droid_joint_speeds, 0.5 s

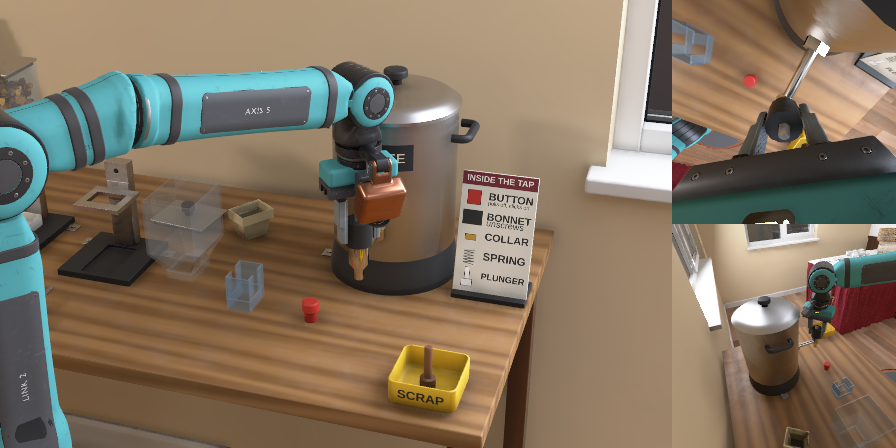R joints 48 -3 103 0 80 106, 434 -416 963, 0 0 -100, 44 -90 0, 42. Base. Camera -1035 -530 1731, 89 9 -46, 9 -100 -2

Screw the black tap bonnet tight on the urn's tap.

[0.00, 0.00, 0.00, 0.00, 0.00, -0.81, 0.48, 0.000, 0.000, 0.000]
